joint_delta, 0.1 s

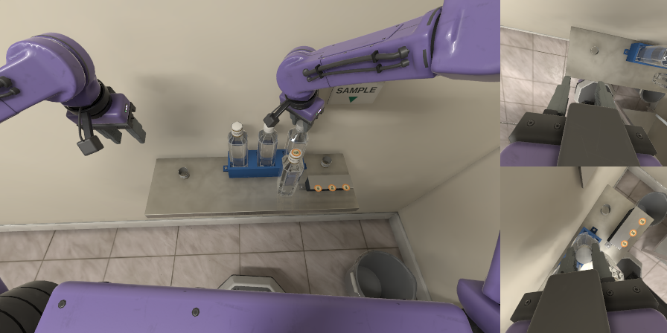R joints 137 4 32 95 -40 -62 116, 556 -117 233, 26 -22 -94, -65 -76 0, 29. L joints 117 78 77 127 -51 -110 89, 432 295 301, 21 1 -98, 9 -100 0, 44. Torso joints 785. Base. Head 3 59. Camera 118 5 706, 52 3 -85, 5 -100 0

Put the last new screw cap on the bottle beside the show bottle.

R495469489473547472579472 L501499500499502499500500 B500500500 E500500
